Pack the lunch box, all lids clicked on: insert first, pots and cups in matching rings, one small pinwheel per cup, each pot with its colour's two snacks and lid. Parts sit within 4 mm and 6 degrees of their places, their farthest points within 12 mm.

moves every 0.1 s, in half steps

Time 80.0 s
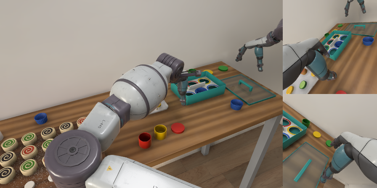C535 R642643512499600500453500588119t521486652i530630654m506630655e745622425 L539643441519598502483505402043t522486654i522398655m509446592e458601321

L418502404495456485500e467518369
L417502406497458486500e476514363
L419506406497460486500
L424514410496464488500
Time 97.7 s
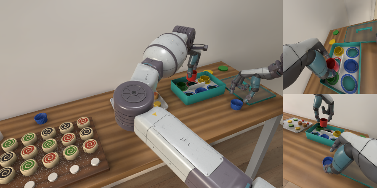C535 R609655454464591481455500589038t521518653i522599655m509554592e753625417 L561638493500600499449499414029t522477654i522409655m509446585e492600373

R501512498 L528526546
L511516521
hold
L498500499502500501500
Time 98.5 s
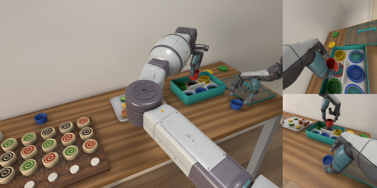C535 R609656454464591480454501589038t521518653i522599655m509554592e754626416 L565642499500600500447500415029t522477654i522409655m509446585e498603379

R499518502 L497522501e498504499
R499524502 L497536501
R499522502 L499542502
R500520500 L500546500
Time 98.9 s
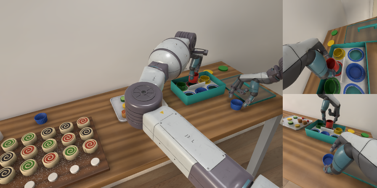C535 R609660454464591480454501589040t521516653i522599655m509554592e754626416 L565648500500600500447500415029t522477654i522409655m509446585e497605379

R500518500 L500540500
R500512500 L498532499
L500526500
L500518500
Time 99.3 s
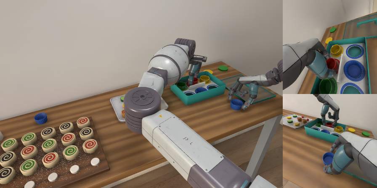C535 R609663454464591480454501589040t521516653i522599655m509554592e754626415 L565655500500600500447500415029t522477654i522409655m509446585e496610379

R500500500
hold
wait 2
Rt500502500i500498500 L500502500t500496499i501503500m500500499
Rt500505500i500495500 L499502497t500499500i500501500
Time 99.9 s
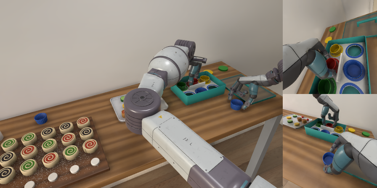C535 R609663454464591480454501589040t521516653i522599655m509554592e754626415 L565657500500600500447500415029t522477654i522409655m509446585e496610379

Rt500505500 L499504497t500501500i500499500m500500501e497494497
Rt500505500i500495500 L500502500m500500501
Rt500504500i500494500 L500502500t500501500i500499500
Rt500499500i500498500 L500500500t500501500i500499500
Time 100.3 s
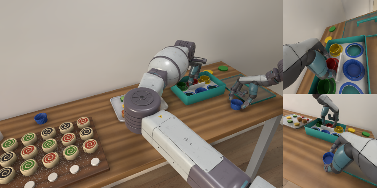C535 R609663454464591480454501589033t521521653i522594655m509554592e754627415 L565657499500600500447500415031t521478654i522407655m509446586e496609379

Rt500503499i500495499m500500498 L500488500t500503500i499497500
Ri500496499m500500496 L498470499t500506500i499494500m500500502
Rt501506499i501495499 L482450496t500509500i500491500m500500504
Rm500500496 L460438487500498500500i500492500m500500505
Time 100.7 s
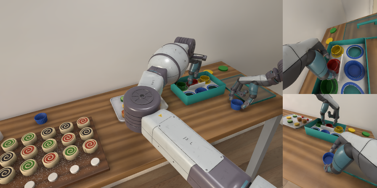C535 R609663454464591480454501589033t521520653i522593655m509554590e754627415 L564653499500600500447500415037t521482654i521403655m509446587e496607378

Rm500500496 L422448475501494496500m500500505e456480458
Rt500505500i500496500 L389470466500488494500e437486439
L370490461500478494500
L368496460501472492500
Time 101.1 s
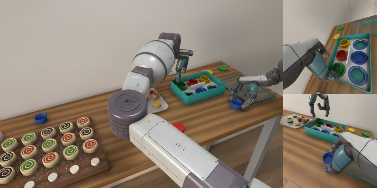C535 R609663454463591480454501589033t521521653i522593655m509554585e754626415 L546644494503600501453502412046t521488654i521397655m509446592e484604366

L370502459502470490500e430510417
L372500459502470490500e439506422
Re499498502 L372500459501470492500e448506421
L372500459501470492500e453504425
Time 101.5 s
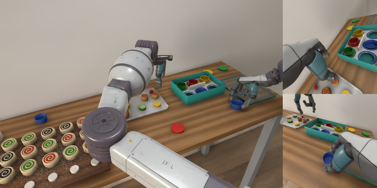C535 R609663454464591480454501589032t521521653i521593655m509554585e754627416 L516644484510599504476506403046t521488654i521397655m509446592e470607349

L370498459502470490500e456506422
L370502459502470490500e461510426
L371500461502470490500e467506433
L372500459501470492500
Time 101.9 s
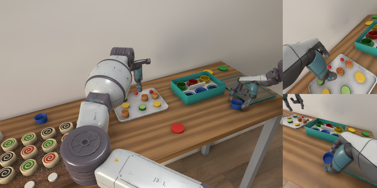C535 R609663454464591480454501589032t521521653i521593655m509554585e754626415 L488644476516598508499508400046t521488654i521397655m509446592e462608334

L372502459501470492500
L372500459501468492500e479506441
L372502459501468492500e483502449
L372500459501470492500e486504452
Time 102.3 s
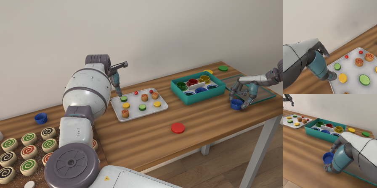C535 R609663454464591480454501589032t521521653i521593655m509554585e754626415 L461644467520597513522509403046t521488654i521397655m509446592e457610321

L370504459501470492500e487508459
L372502459502470490500e490508464
L372500459502470490500e493506468
L373500458501470492500e494504475
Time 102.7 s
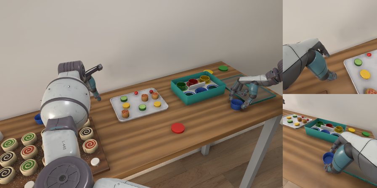C535 R609663454464591480454501589032t521521653i521593655m509554585e754627415 L434644459525595519543507410046t521488654i521397655m509446592e455611314

L375500458501468492500e496500482
L372500459503468492500e497498490
Re499500502 L372502459503468492500e501502498
L372502459500470494500e501502509
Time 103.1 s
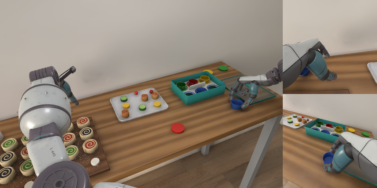C535 R609662454464591481454501589032t521521653i521593655m509554585e754626415 L407644450526593526563504422046t521488654i521397655m509446592e454612311

Re499506502 L374506460500470494500e504504518
L375504463502472494500e507500526
L383520464502476494500e508506541
L397540466501484498500e512520547
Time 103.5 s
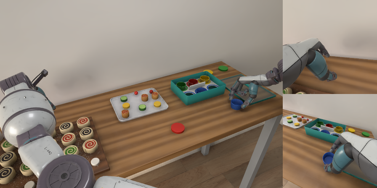C535 R609663454464591481454501589032t521521653i521593655m509554585e754626415 L381646441526591532577500436046t521488654i521397655m509446592e456613318

L433552480500490500500e508522535
Re500502500 L468546495e501516520
L492530499
hold
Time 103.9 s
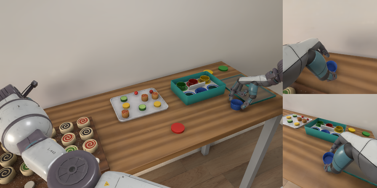C535 R609663454464591480454501589032t521521653i521593655m509554585e754627416 L371656438526591533580499439046t521488654i521397655m509446592e457617323

L501492503
hold
hold
hold
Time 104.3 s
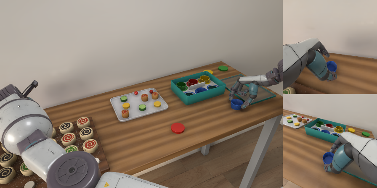C535 R609663454464591480454501589032t521521653i521593655m509554585e754626415 L371655439525591533580500440046t521488654i521397655m509446592e457617322

hold
L500500500
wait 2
R500482500
R498458499501498498500
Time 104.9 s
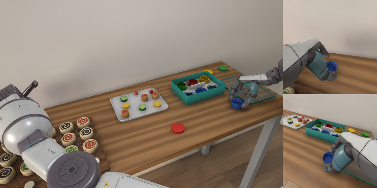C535 R609660454464591480454501589032t521521653i521593655m509554585e754626416 L371655439525591533580500439046t521488654i521397655m509446592e457617322

R490430503501496498500 L500500500
R478414509500492500500
R442422524500478500500
R408442536500464500500e407504585
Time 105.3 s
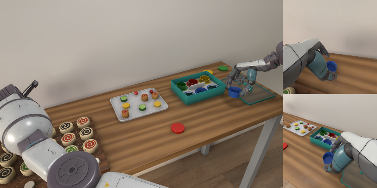C535 R604645456466591478447500585032t521521653i521593655m509554585e747625423 L372655439525591533580500439046t521488654i521397655m509446592e457617323

R383468545500456500500e387508593
R378486549500454500500e374512588
R376498548500454500500e368518579
R378502547499456502500
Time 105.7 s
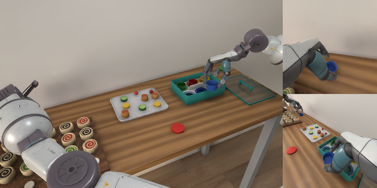C535 R576641466477591466419502559032t521521653i521593655m509554585e720627442 L371655439525591533580500440046t521488654i521397655m509446592e457617322

R383508545501458503500
R394514540502462501500
R421520529502476501500
R451524516502488501500
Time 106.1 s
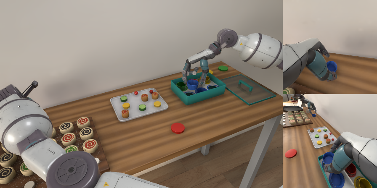C535 R556644473486591461408502538032t521521653i521593655m509554585e694631452 L371656439525591533580500440046t521488654i521397655m509446592e457617322

R482516508
R497506501
hold
hold
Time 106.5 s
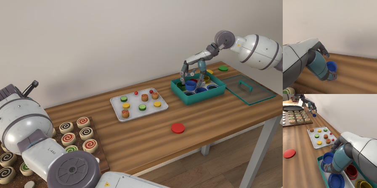C535 R555646474485591462407501538032t521521653i521593655m509554585e691632453 L372655439525591533580500439046t521488654i521397655m509446592e457617322

Re504492500
Re506476500
Re511462500
Re511456500
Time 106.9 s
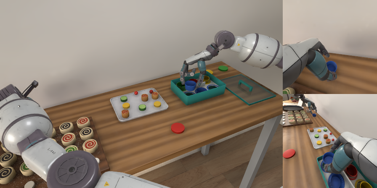C535 R555646474485591462407501538032t521521653i521593655m509554585e692628452 L371655439525591533580500439046t521488654i521397655m509446592e457617322

Re516454497
Re511454498
Re510464497
hold
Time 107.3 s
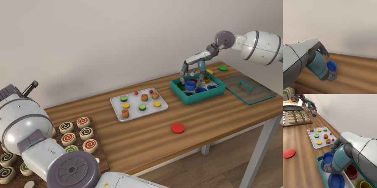C535 R555646474485591462408501538032t521521653i521593655m509554585e695619452 L371655439525591533580500439046t521488654i521397655m509446592e457617322

hold
hold
hold
R498518499 L500512500t500498500i500501500
R500538500 L500522500t500495500i500505500
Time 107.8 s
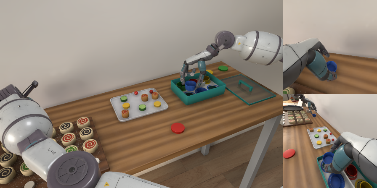C535 R555647474485591462408501538032t521521653i521593655m509554585e695619452 L371656439525591533580500439046t521487654i521397655m509446592e457617322

R500552500 L497526501
R499550502e507518498 L499520502t500496500i500505500
R500540500e507512498 L500516500t500496500i500505500
R500528500e503510499 L501514498i500505500
